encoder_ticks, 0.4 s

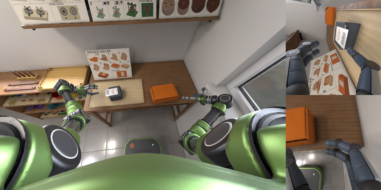R joints 50 6 103 58 -114 43, 487 -452 952, 65 4 -76, 8 -100 1, 76, tips 0 -104 126, 12 -8 133, -12 -14 134. L joints 39 32 59 31 -107 -113, 566 389 962, 18 -95 -27, -5 27 -96, 70, tips 0 44 146, 12 -42 146, -12 -43 146. Torso joints 676. Base. Head -2 60. Camera 100 -1 1665, 50 -2 -87, -3 -100 0
2613,2111,3222,2706,754,2534,76,0,-104,126,12,-8,133,-12,-14,134,2489,2414,2724,2403,834,761,70,0,44,146,12,-42,146,-12,-43,146,676,0,0,2048,2026,2730

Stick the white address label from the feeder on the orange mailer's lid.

2613,2111,3223,2706,754,2534,75,0,-104,126,12,-8,132,-12,-14,134,2474,2409,2613,2404,940,720,70,0,44,146,12,-43,146,-12,-43,146,676,0,0,2048,2024,2728
